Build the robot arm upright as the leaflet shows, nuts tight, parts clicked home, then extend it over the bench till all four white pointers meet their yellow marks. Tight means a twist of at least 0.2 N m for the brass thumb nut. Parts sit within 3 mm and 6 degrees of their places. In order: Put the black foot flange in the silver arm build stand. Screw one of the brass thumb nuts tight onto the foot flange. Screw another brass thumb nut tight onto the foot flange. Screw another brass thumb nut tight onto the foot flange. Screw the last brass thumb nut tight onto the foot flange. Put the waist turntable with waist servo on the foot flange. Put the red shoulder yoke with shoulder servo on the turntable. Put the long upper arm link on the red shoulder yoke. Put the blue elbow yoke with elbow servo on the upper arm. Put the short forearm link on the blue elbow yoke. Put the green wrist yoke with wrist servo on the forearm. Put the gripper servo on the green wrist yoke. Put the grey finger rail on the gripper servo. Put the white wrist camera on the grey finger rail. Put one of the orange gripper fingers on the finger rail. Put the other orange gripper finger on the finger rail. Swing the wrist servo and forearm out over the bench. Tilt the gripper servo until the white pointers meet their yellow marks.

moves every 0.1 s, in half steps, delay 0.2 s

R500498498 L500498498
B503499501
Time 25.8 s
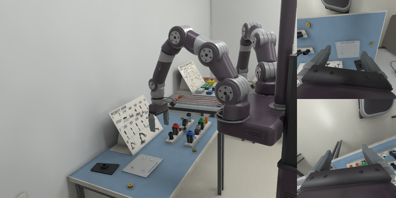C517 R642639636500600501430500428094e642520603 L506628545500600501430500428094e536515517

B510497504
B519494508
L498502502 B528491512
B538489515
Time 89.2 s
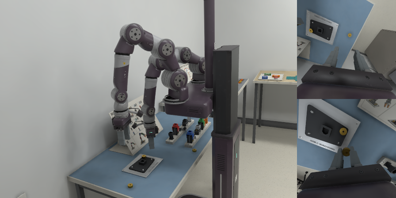C517 R491674574501600501483499599023e512552586 L462632517499600501470500405048e484509526

R501522496498492502500
hold
hold
hold
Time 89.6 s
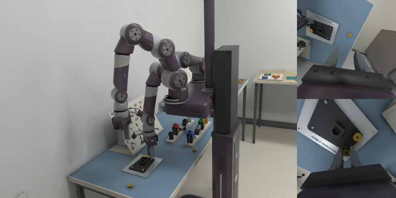C517 R490683568500600500464500593023e512561583 L462632517499600501470500405048e484509526

hold
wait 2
R500500500
R500504500
R500508500
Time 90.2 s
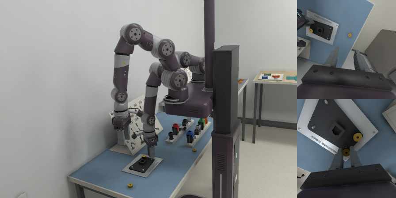C517 R491683568500600500464500593023e512561583 L462632517499600501470500405048e484509526

R502508500
R502510500
R502510500
R502508500
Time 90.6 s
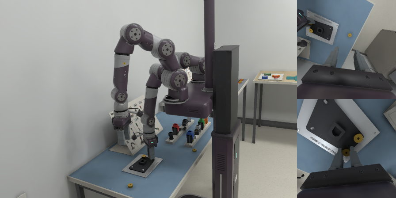C517 R490685568500600500464500593023e512563583 L462632517499600501470500405048e484509526

R502506502
R500504502
hold
hold
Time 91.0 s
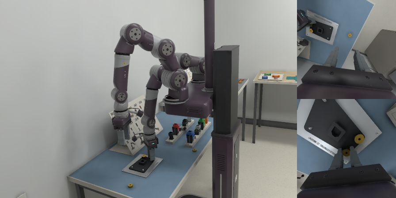C517 R490687568500600500464500593023e512565583 L463632517499600501470500405048e484509526

R500502502500546500500
R500502502500592500500
R500502502500612500500
R500502502500612500500
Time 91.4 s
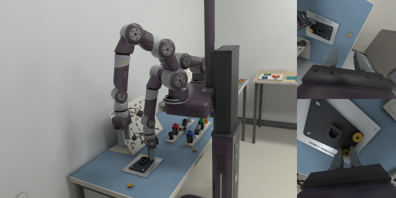C517 R490687568500600500476500597023e512565583 L463632517499600501470500405048e484509526

R500502502500612500500
R500502502502614500500
R500502502502614500500
R502502502502614502500
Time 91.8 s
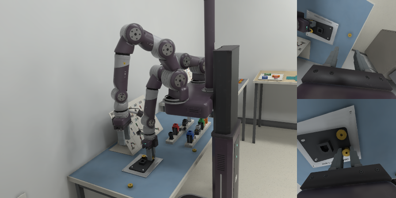C517 R490687567500600500563500578023e512565583 L463632517499600501470500405048e484509526

R502502502502614500500
R502502502500612500500
R502502502500612500500
R502502502500614500500
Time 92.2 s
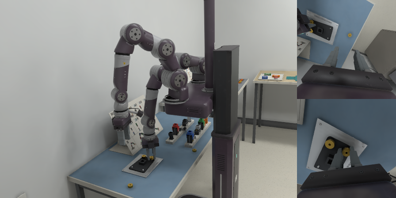C517 R490687567500600500600500505023e512565583 L462632517499600501470500405048e484509526

R502502500500614500500
R502502500502614500500
R502502500502614500500
R502502500500614500500
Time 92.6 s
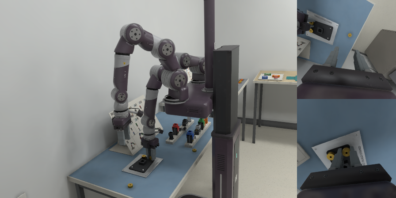C517 R490687567500600500578500438023e512565583 L462632517499600501470500405048e484509526

R502502500500614502500
R500500500500614502500
R500500500500616500500
R500500500500614500500
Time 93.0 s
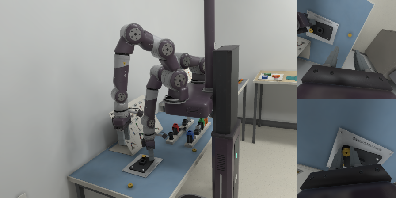C517 R490687568500600500496500400023e512565583 L462632517499600501470500405048e484509526

R500500500500614502500
R500500500500614500500
R500500500502612500500
R500500500502612502500
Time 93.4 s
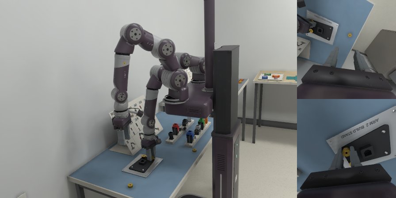C517 R490687568500600500423500437023e512565583 L463632517499600501470500405048e484509526

R500498500500614502500
R500496500500614502500
R500494500500614502500
R500494500500606502500
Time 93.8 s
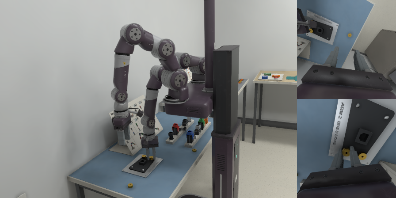C517 R490687568500600500401500514023e512565583 L462632517499600501470500405048e484509526

R500494500500566502500
R500492500500524502500
hold
hold
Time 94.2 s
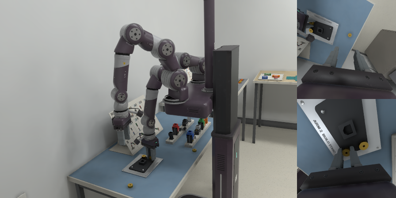C517 R490687568500600500427500568023e512565583 L462632517499600501470500405048e484509526

R500494500500452500513 L502498502
R500494500500406500500
R505498503500388500500
R505500503500388500500
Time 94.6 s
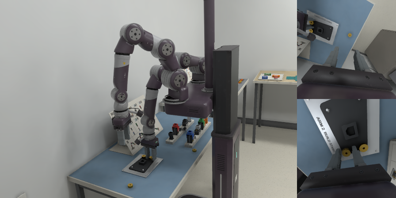C517 R490686567500600500413500550036e512565583 L462632517499600501470500405048e484509526

R502500502500386500500
R502500502500386498500
R502500502500388498500
R502500502500390500500
